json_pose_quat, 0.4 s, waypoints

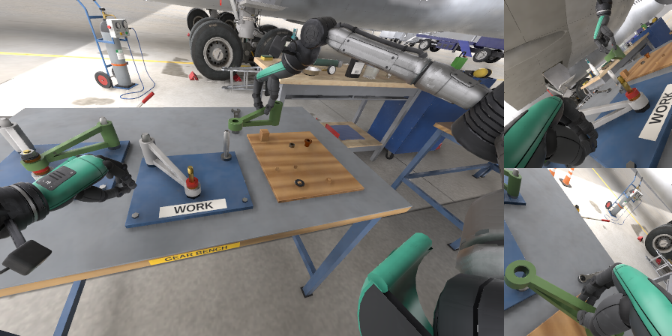R 600 -368 155, 0 -1 -100, 98 21 0, 8, tips 15 34 124, 24 57 126, 7 58 125, -10 41 57, -22 41 51. L 532 10 56, 36 -47 -80, -48 65 -59, 0, tips 15 -41 123, 21 -51 125, 4 -50 125, -12 -51 122, -27 -53 110. Base. Head -31 30. Camera 170 -47 371, 62 -45 -64, -51 -86 11
{"right": {"position": [0.600, -0.368, 0.155], "rotation": [0.002, 0.627, 0.779, -0.004], "gripper": 0.008, "thumb": [0.015, 0.034, 0.124], "index": [0.024, 0.057, 0.126], "middle": [0.007, 0.058, 0.125], "ring": [-0.010, 0.041, 0.057], "little": [-0.022, 0.041, 0.051]}, "left": {"position": [0.532, 0.010, 0.056], "rotation": [0.102, -0.298, 0.902, -0.296], "gripper": 0.000, "thumb": [0.015, -0.041, 0.123], "index": [0.021, -0.051, 0.125], "middle": [0.004, -0.050, 0.125], "ring": [-0.012, -0.051, 0.122], "little": [-0.027, -0.053, 0.110]}, "base": [0.000, 0.000, 0.000], "head": [-0.543, 0.517]}

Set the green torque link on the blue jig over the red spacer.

{"right": {"position": [0.583, -0.276, 0.176], "rotation": [0.002, 0.526, 0.850, -0.003], "gripper": 0.000, "thumb": [0.019, 0.057, 0.115], "index": [0.021, 0.044, 0.121], "middle": [0.006, 0.048, 0.120], "ring": [-0.010, 0.043, 0.056], "little": [-0.021, 0.041, 0.051]}, "left": {"thumb": [0.015, -0.044, 0.123], "index": [0.021, -0.049, 0.125], "middle": [0.004, -0.050, 0.124]}}
